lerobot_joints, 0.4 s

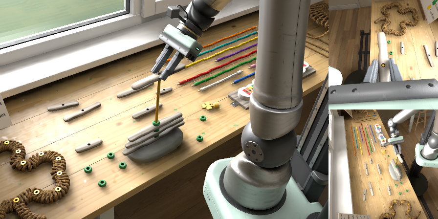R joints 63 7 -25 127 45 73 44, 205 -305 1044, 62 28 -73, 41 -91 0, 24. Torso joints 504. Base. Camera 449 481 1617, -24 -72 -65, -96 26 7
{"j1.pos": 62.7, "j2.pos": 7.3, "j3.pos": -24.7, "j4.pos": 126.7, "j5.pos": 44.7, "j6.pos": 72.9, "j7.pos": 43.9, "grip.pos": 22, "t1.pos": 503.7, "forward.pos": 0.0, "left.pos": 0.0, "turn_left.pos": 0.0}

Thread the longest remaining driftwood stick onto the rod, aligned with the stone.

{"j1.pos": 64.0, "j2.pos": 15.8, "j3.pos": -24.3, "j4.pos": 130.6, "j5.pos": 50.6, "j6.pos": 67.0, "j7.pos": 32.8, "grip.pos": 0, "t1.pos": 503.7, "forward.pos": -0.2, "left.pos": -0.1, "turn_left.pos": 0.0}
